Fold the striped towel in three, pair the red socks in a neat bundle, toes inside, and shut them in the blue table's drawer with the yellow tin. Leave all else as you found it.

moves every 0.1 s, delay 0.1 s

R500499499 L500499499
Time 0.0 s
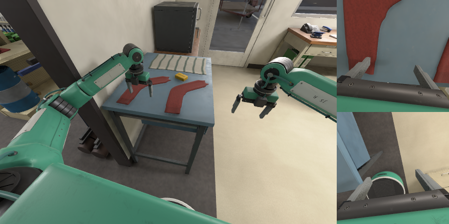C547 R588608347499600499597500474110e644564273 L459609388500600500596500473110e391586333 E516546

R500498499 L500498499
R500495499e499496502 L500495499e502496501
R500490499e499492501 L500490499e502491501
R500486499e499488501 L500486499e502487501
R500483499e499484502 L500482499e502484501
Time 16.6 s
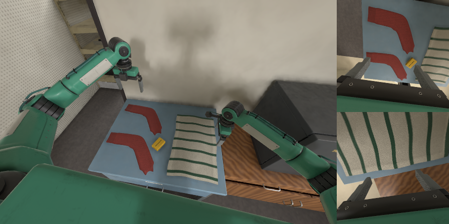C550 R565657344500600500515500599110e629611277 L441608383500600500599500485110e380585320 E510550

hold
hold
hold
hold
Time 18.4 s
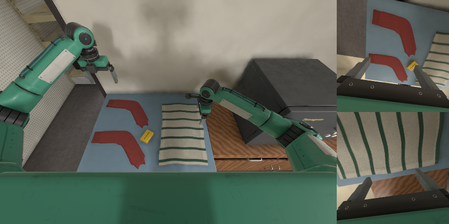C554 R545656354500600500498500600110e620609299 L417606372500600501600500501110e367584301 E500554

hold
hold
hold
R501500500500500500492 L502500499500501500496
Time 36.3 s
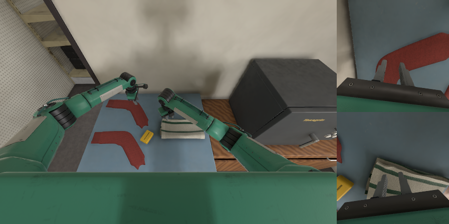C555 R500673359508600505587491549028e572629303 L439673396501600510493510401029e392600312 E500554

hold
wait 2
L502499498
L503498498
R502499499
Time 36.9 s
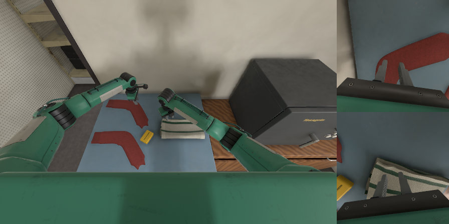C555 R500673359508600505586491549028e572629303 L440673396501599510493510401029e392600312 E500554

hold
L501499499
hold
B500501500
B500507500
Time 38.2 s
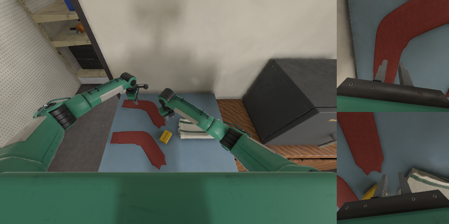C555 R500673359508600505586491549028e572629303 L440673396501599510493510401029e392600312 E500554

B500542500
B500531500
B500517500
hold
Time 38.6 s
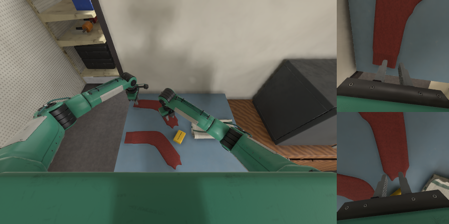C555 R502673359509600505586490549028e574629303 L441673396502599510493510401029e394600312 E500554

hold
hold
hold
hold
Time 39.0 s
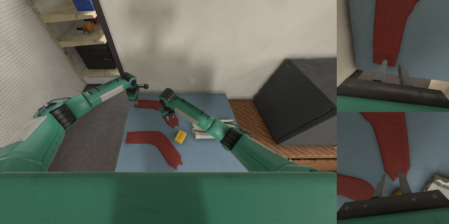C555 R500673359508600505587491549028e572629303 L440673396501599510493510401029e392600312 E500554

hold
hold
hold
R501500499 L501500499
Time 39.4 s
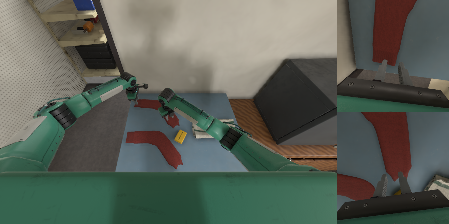C555 R500673359508600505586490549028e572629303 L440673396501599510493510401029e393600312 E500554

R499508497 L500508499
R498518495 L500518500
R498525495 L500525500
R499528496 L500526501
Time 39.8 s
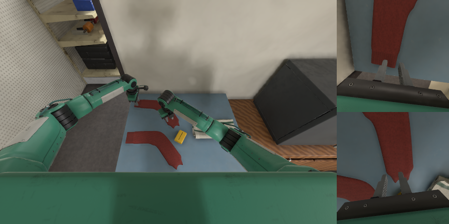C555 R500677358508600505586490549028e572630302 L440677396501600510493510401029e394602312 E500554

R499520497 L500522500
R499509498501500500500 L501515499
L501508499
R500500499 L500505499
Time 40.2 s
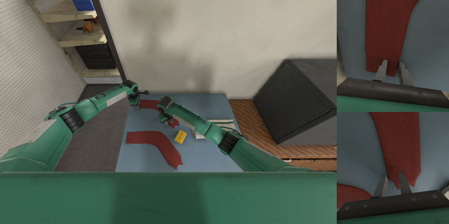C555 R499686357509600505586490549028e570633300 L440687396501600510493510401029e398606312 E500554

L500506499
hold
R500500500
hold
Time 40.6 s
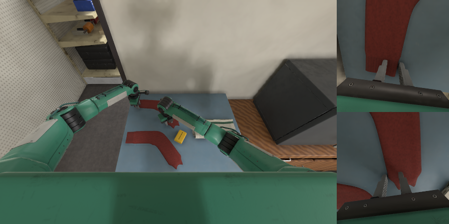C554 R499686358508600505586490549028e570633301 L439687397501600510493510401029e398606313 E500554

hold
R501501500500501500500 L501504499501501500500
R501504500 L500502499
R500504499
R500502499 L500501499502500500500
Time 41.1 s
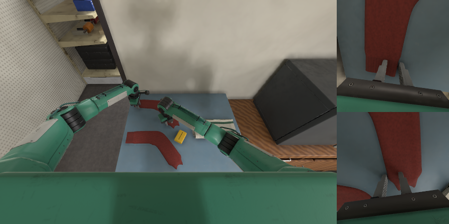C555 R499687358508600505587490548028e570633300 L439687397501600509492509401029e399606313 E500554

hold
hold
R501502499500500500492 L500501499500500500491
L501502500
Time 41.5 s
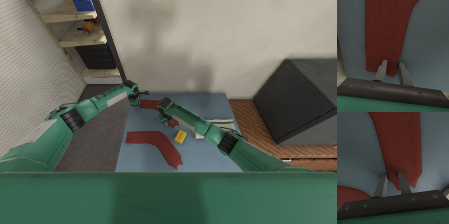C555 R499687358508600505587490548028e570633300 L439687397500599511492511401029e398606312 E500554

R503502500500500499490 L501501501500500500487
R504502501 L501501502
R505502501500500499495 L501501502500500499495
R505502501500500500495 L501501502500500500495
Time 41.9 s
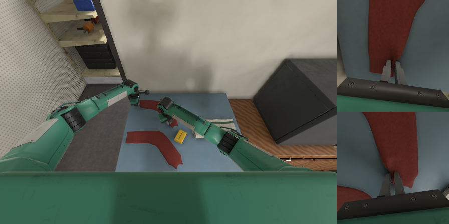C555 R499688358509599505587490549009e570633300 L440687398500599510492510401010e399606313 E500554

R504502501 L501502501
L501501501
R503501500 L500501500
R502501499500500500490
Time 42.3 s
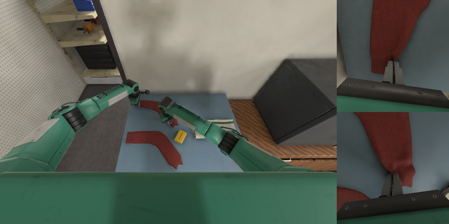C555 R500688359509600505587490549004e570633300 L440687399500599510492510401003e400606313 E500554

hold
hold
R502492497 L501492497
R503481496 L501481495
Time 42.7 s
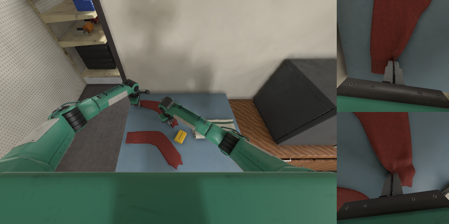C555 R501687358509600505587490549003e571633300 L440687398500599510492510401003e400605313 E500554

R504465494 L502465492
R505453491 L504452489
R506449490 L504448487
R507448488e511484515 L505448485
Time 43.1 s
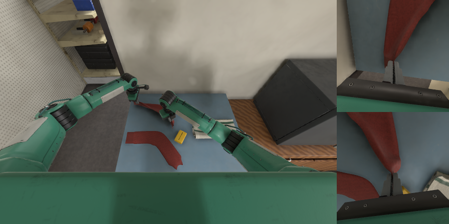C555 R502671355508600505587490549003e574631301 L441671395500599510492510401003e393601312 E500554

R510451483e522475521 L507451478
R513455478e529470522 L510455470
R516461472499499500500e533468519 L512461463499499500500
R518468468498498501500e536468515 L513468459498498500500
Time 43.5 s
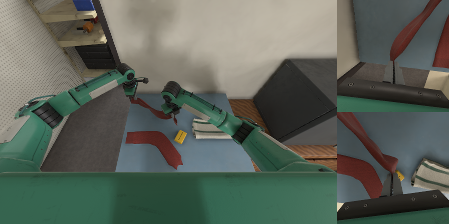C555 R507651347509599506587490549003e583622308 L445651384501599510493510401003e384594309 E500554

R518482467497496503500e537473507 L514482457496496500500e491496495
R517496467497495504500e537478500 L514496457495495500500
R515506468497495504500e534480497 L512506459495495500500
R512513470497495503500e526489494 L508512462496495500500
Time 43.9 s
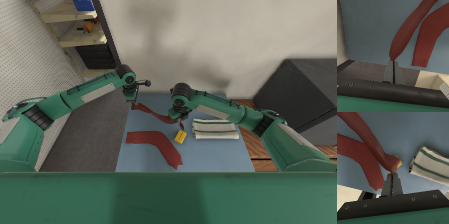C555 R515645334505600503584495554003e599610312 L450645366500600506499506400003e378593306 E500554

R505519473499496500500e511502493 L501519469499496500500
R497525476502498497500 L495524475503498500500
R491527477504499494500 L491527476506499500500
R488528475504500493500 L488528475508500500500
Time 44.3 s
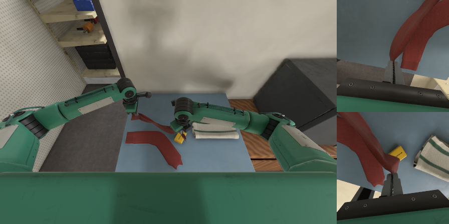C555 R516654322506600504581493558003e605610309 L450654353500600507504507400003e374597300 E500554

R487528474505500493500e479515499 L487528475508500500500
R488529473505500493500e478506506 L488528474508500500500
R488529474505500493500e476506506 L489528473509500500500
R488528475504500493500e474513500 L489528474509500500500
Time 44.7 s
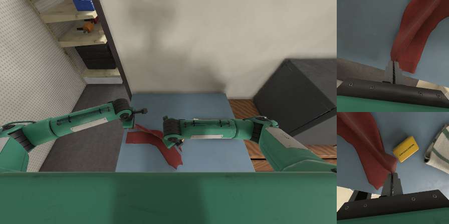C555 R511667311517598512580479557003e595616310 L445667342499598520504520402003e366601288 E500554

R488528473504500493500 L489527474508500500500
R489527474505500494500e471512499 L489527474508500500500
R490524478505499494500e472504505 L490524478508500500500
R492520483504499494500e475505502 L492520483507500500500
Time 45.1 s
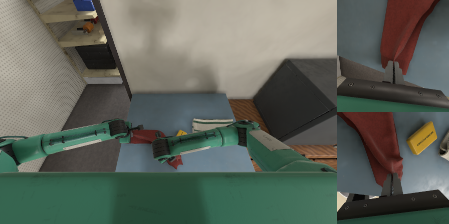C555 R505680300527594519577467555003e583622309 L440680331499595532503532405003e361604276 E500554

R496515488502500496500e484507497 L495514489506500500500
R499509493501500498500 L499509493504500500500
R500503497501500499500
L501500499
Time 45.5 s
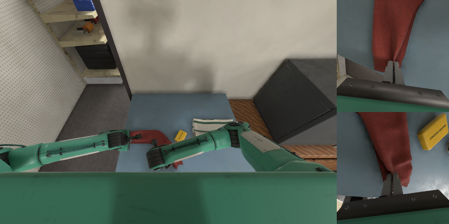C555 R504685296532592522575461554003e576624309 L438685327499592539503539408003e359606270 E500554

L500499499
hold
hold
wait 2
L500500499
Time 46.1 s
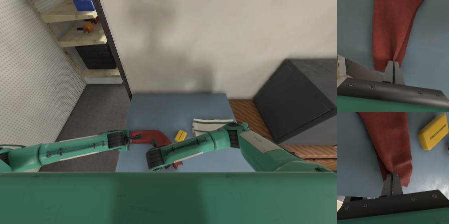C555 R503685296532592522575461554003e575624309 L438685327499592539503539408003e359606270 E500554

hold
hold
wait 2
R501499499500500500510e498496504 L501498499500500500505
R500498498500500500516e496493507 L501497499500500500516
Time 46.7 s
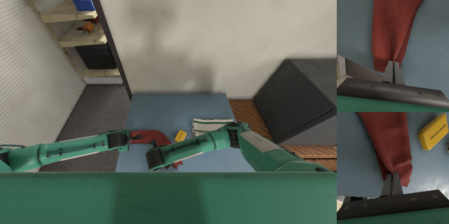C555 R503685296532592522575461554003e575624309 L438686327499592539503539408003e358606269 E500554

R499496498e495492508 L500496498
R498494497500500500506e494491509 L500494496500500500506
R494489494e488489511 L501488490
R489483492500502501503e483486513 L501482486500498500504
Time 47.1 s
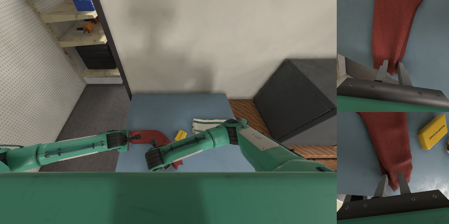C555 R503684296532592522575461554025e573621312 L437684326499592538503538408025e358605269 E500554

R491483491501510504500e489485513 L496480488498490498500
R496485492502519508506e499484513 L490479493495480496506
R504491496502529513500e516485509 L485482502491470495500
R510496500503536516507e534498497 L482485510489463493507
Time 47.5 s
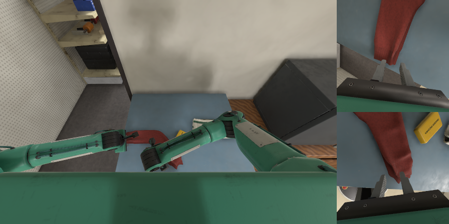C554 R499677293530594519584465541034e569615318 L435676322497594535519535408035e356602267 E500554

R513499502503539517500e545511484 L481486514489460492500
R514499501503540518506e547515477 L481485514489459492506
R513498502504541518500e547515472 L481485513488459492500
R512499503504539517506e544514469 L483487512489463493500
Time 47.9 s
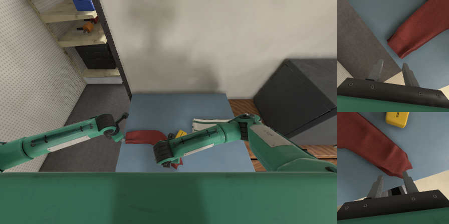C555 R504676293513599510598489484047e586617312 L426669327494599515573515433048e354600268 E500554

R513499503503539517500e542513466 L487489510492471495500
R513498503503538516503e538511466 L492492506495480497500
R510498503503529513500e528508472 L497496502497490498500
R507499502502519509500e518505481 L500498500499498499503
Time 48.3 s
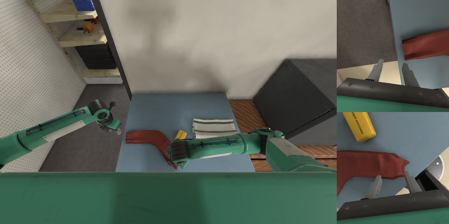C555 R509676295494599512572513431056e604623298 L420665332499600500596501471048e354598269 E500554

R503499501501510504500e509502491
R501500500501503501500
hold
L501500499
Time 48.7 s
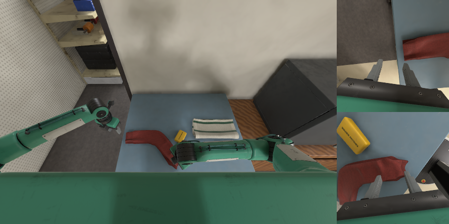C555 R510676296489598516556520420056e609625293 L420665332500600499596500473051e354598269 E500554

R501499499
hold
hold
R501501499
R502507497
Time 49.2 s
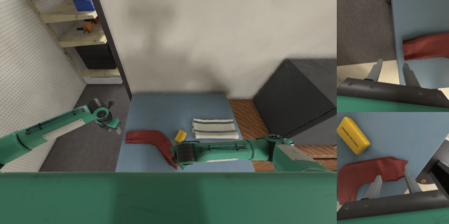C555 R510676296489598516557520420056e609625293 L420665332500600499596500472051e354599269 E500554

R503514494
R503519494
R503521495
R502517497
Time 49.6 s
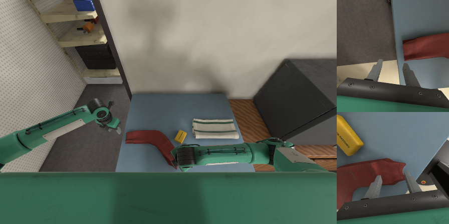C555 R511683294489598516557520420056e610626290 L420665332500600500596500472051e354599269 E500554

R501512498
R501507499
R500506499
hold
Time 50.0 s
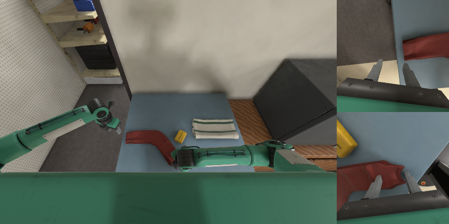C554 R511686294489598516557519420056e610628288 L420665332500600500596500472051e354599269 E500554

hold
R500505500501500501486
R499504502
R496502506503500502481
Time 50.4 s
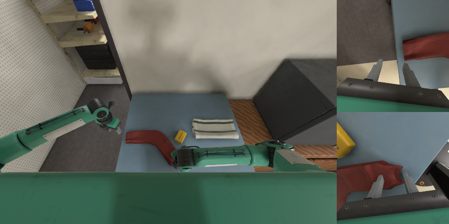C554 R511687294489598515557518420042e610628288 L420665332500600500596500472051e354599269 E500554

R496501506
R496500505501500501490
R496501505501500501490
R497500503501500501491
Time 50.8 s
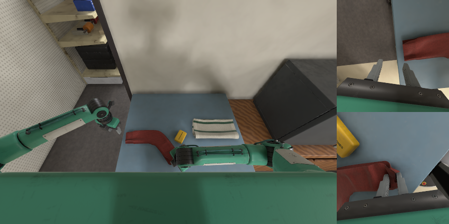C555 R510687296489598516557519420019e609628289 L420665332500600499596500472051e354599269 E500554

R497501504501500501490
R498501503501500500490
hold
hold
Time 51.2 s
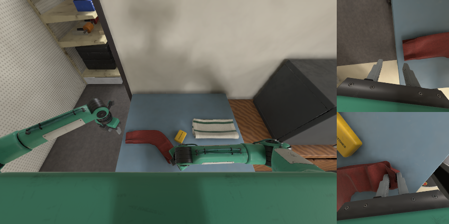C554 R509687297489598516557520420020e608628289 L420665332500600500596500472051e354599269 E500554

hold
R499500500500500501494
R500500499500500501495
hold
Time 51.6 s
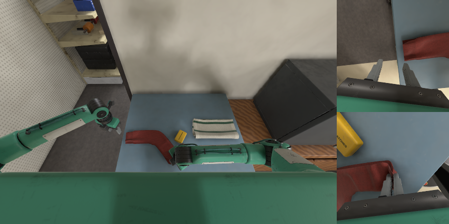C555 R508687297488598516557520420005e608628289 L420665332500600499596500472051e354599269 E500554

hold
hold
R500496499499500499500
R499491501498500498500
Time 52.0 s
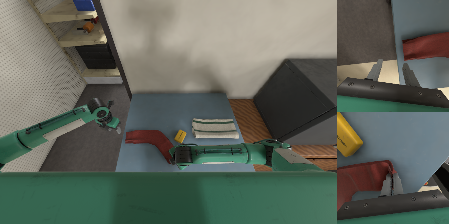C555 R509687297488598517557521420005e608628289 L420665332500600500596500472051e354599269 E500554

R496485505496500497500
R494481509493500495500
R491480514489500493500
R488483519487501491500e469492529
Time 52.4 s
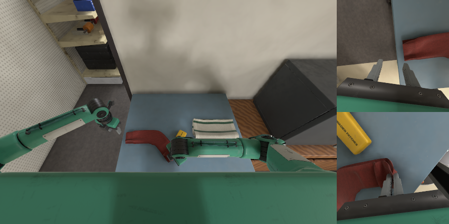C554 R506680301494599508558510419005e604627294 L420665332500600500596500472051e354599269 E500554

R485486522485501489500
R483489524482500488500
R482494524481500487500e453489528
R483498524482500487500e453479532
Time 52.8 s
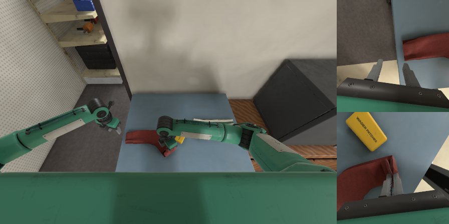C555 R499675311512598483557480420005e588624305 L420665332500600499596500472051e354598269 E500554

R484503523483500489500e455473531
R485507522484500490500e455474525
R489512517488500492500e459482516
R492515513492500494500e466492506
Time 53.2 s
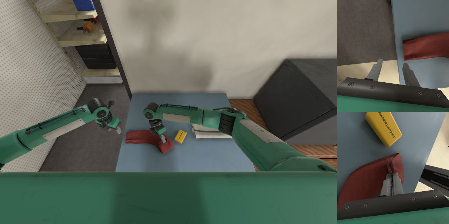C555 R492677321529587460550450429005e567614318 L420665332500600499596500472051e354598268 E500554

R496513508495500497500e477499500
R499509503498500498500
R501505500
R501501499500500500500
